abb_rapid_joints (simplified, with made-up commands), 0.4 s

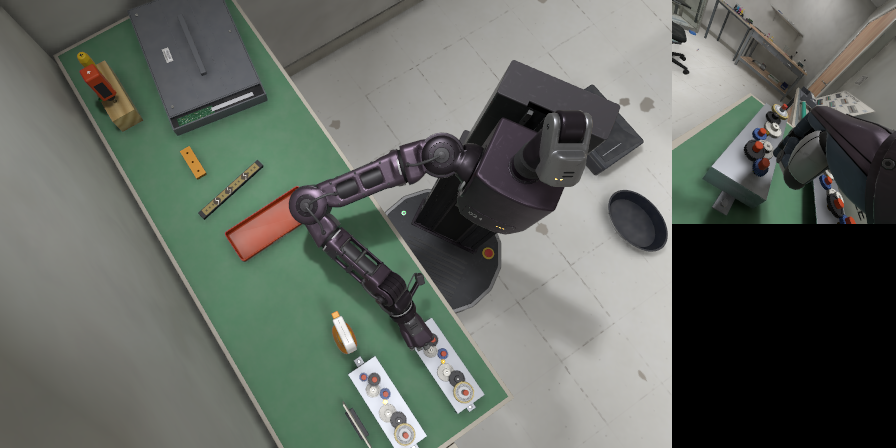R joints 67 50 -90 125 49 -33 28, 413 -3 945, 7 27 -96, 49 83 27, 0, tips 18 37 68, 15 38 104, 5 36 63, -8 34 56, -19 32 50. Torso joints 703. Base. Camera 545 -176 2234, -22 -12 -97, -45 89 0
MoveAbsJ [67.2,49.8,-90.2,124.6,49.4,-33.2,28.4], v10, fine, tool0;
g_MoveTo 0.0;
Set_thumb [18.1,36.7,67.5];
Set_index [14.9,37.6,103.7];
Set_middle [5.1,36.2,62.9];
Set_ring [-8.5,33.8,55.7];
Set_little [-18.9,32.3,49.9];
Set_torso [702.6];
Set_base [0.0,0.0,0.0];

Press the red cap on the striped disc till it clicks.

MoveAbsJ [74.0,44.9,-89.7,122.9,54.6,-36.9,30.5], v150, fine, tool0;
Set_thumb [18.0,36.8,67.5];
Set_index [14.8,39.8,104.8];
Set_middle [5.2,36.2,62.8];
Set_ring [-8.2,33.6,55.9];
Set_little [-18.9,32.3,49.8];
Set_torso [703.6];
Set_base [0.0,-0.2,0.0];
